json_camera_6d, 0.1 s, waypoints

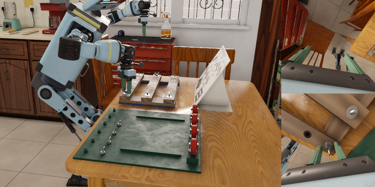R -75 -17 1596, -2 94 33, 57 28 -77, 39. L 25 -461 2280, -1 94 33, 2 33 -94, 110. Base. Camera 1338, 2 -94 -33
{"right": {"position": [-0.075, -0.017, 1.596], "rotation": [0.822, -0.175, 0.542, 0.570, 0.281, -0.772], "gripper": 0.039}, "left": {"position": [0.025, -0.461, 2.280], "rotation": [1.000, 0.003, 0.025, 0.022, 0.334, -0.942], "gripper": 0.110}, "base": [0.000, 0.000, 0.000]}

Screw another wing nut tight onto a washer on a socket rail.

{"right": {"position": [-0.075, -0.017, 1.596], "rotation": [0.822, -0.175, 0.542, 0.569, 0.281, -0.773], "gripper": 0.046}, "left": {"position": [0.025, -0.460, 2.279], "rotation": [1.000, 0.008, 0.027, 0.023, 0.331, -0.943], "gripper": 0.110}, "base": [0.001, 0.000, 0.000]}
